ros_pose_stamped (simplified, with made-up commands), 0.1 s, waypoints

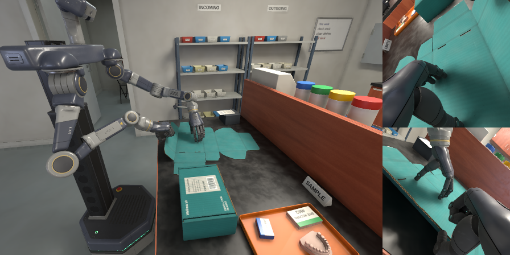R 426 -65 880, 33 15 -93, 86 36 37, 6, tips 18 22 107, 21 42 63, 6 44 75, -10 40 67, -22 39 60. L 558 45 836, 2 -1 -100, -29 96 -1, 92, tips 15 6 124, 20 -98 126, 3 -104 124, -12 -100 122, -28 -99 105. Base. Camera 568 -870 1337, -3 90 -44, 100 2 -2
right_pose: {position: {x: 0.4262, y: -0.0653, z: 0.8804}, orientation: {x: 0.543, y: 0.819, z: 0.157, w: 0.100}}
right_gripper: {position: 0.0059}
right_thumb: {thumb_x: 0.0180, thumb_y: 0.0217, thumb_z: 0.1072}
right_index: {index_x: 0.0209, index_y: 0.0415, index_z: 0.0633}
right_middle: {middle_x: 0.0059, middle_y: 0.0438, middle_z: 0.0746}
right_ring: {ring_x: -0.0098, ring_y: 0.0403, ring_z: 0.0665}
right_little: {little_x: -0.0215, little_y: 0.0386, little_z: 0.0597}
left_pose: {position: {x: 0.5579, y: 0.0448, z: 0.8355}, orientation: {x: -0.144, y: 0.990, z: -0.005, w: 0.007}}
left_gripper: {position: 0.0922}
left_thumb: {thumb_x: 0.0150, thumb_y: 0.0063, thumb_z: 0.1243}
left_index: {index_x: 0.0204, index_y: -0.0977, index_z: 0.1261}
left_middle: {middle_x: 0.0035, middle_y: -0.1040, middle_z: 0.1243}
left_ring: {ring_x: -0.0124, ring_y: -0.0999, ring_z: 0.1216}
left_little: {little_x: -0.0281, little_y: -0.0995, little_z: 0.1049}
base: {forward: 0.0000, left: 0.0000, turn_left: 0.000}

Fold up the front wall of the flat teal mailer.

right_pose: {position: {x: 0.4390, y: -0.0650, z: 0.8843}, orientation: {x: 0.545, y: 0.816, z: 0.161, w: 0.104}}
right_gripper: {position: 0.0035}
right_thumb: {thumb_x: 0.0170, thumb_y: 0.0237, thumb_z: 0.1064}
right_index: {index_x: 0.0210, index_y: 0.0415, index_z: 0.0632}
right_middle: {middle_x: 0.0059, middle_y: 0.0438, middle_z: 0.0741}
right_ring: {ring_x: -0.0098, ring_y: 0.0404, ring_z: 0.0667}
right_little: {little_x: -0.0211, little_y: 0.0386, little_z: 0.0597}
left_pose: {position: {x: 0.5560, y: 0.0466, z: 0.8182}, orientation: {x: -0.140, y: 0.990, z: 0.001, w: 0.001}}
left_gripper: {position: 0.0772}
left_thumb: {thumb_x: 0.0156, thumb_y: -0.0076, thumb_z: 0.1264}
left_index: {index_x: 0.0210, index_y: -0.0937, index_z: 0.1270}
left_middle: {middle_x: 0.0044, middle_y: -0.1000, middle_z: 0.1255}
left_ring: {ring_x: -0.0125, ring_y: -0.1002, ring_z: 0.1216}
left_little: {little_x: -0.0281, little_y: -0.1000, little_z: 0.1045}
base: {forward: 0.0000, left: 0.0001, turn_left: 0.000}
